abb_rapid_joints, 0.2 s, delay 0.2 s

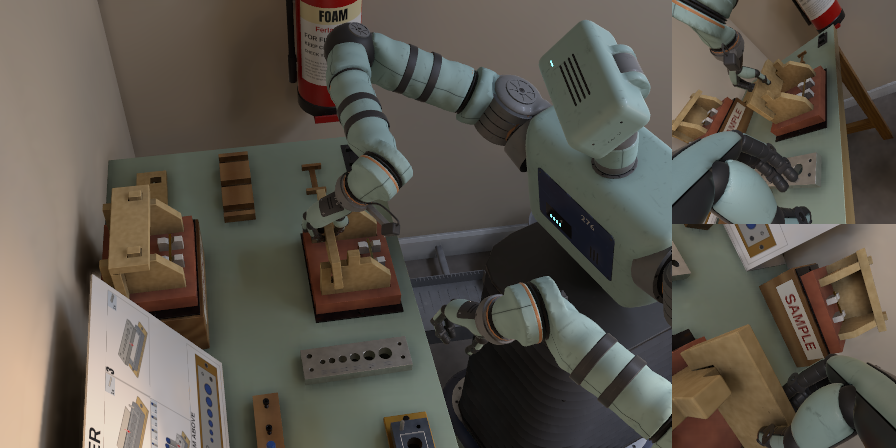R joints 118 66 -83 118 127 -132 135, 503 -201 954, -22 -29 -93, 93 -35 -11, 10, tips 14 25 105, 21 47 106, 6 48 105. L joints 98 77 -58 127 124 -71 25, 441 100 973, 0 0 -100, -36 93 0, 23, tips 12 -21 104, 20 -57 105, 6 -58 105. Torso joints 132. Base. Camera 920 587 1931, -33 -60 -73, -88 48 1
T_ROB_R: MoveAbsJ [117.7,65.9,-83.0,118.1,127.3,-131.9,134.6], vmax, fine, tool0;
T_ROB_R: g_MoveTo 9.8;
T_ROB_R: Set_thumb [13.7,25.0,104.6];
T_ROB_R: Set_index [21.0,47.2,105.7];
T_ROB_R: Set_middle [5.9,47.6,105.1];
T_ROB_L: MoveAbsJ [98.0,77.1,-57.5,126.5,123.6,-70.6,25.4], vmax, fine, tool0;
T_ROB_L: g_MoveTo 23.2;
T_ROB_L: Set_thumb [12.4,-21.5,104.0];
T_ROB_L: Set_index [20.2,-57.1,105.2];
T_ROB_L: Set_middle [5.7,-57.5,105.2];
Set_torso [132.2];
Set_base [0.0,0.0,0.0];

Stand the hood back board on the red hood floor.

T_ROB_R: MoveAbsJ [116.6,65.1,-85.3,122.1,122.0,-131.5,139.7], vmax, fine, tool0;
T_ROB_R: g_MoveTo 0.0;
T_ROB_R: Set_thumb [16.6,43.0,98.6];
T_ROB_R: Set_index [18.4,37.4,101.8];
T_ROB_R: Set_middle [5.2,40.6,102.1];
T_ROB_L: g_MoveTo 23.0;
T_ROB_L: Set_thumb [12.9,-20.9,104.0];
T_ROB_L: Set_middle [5.7,-57.6,105.2];
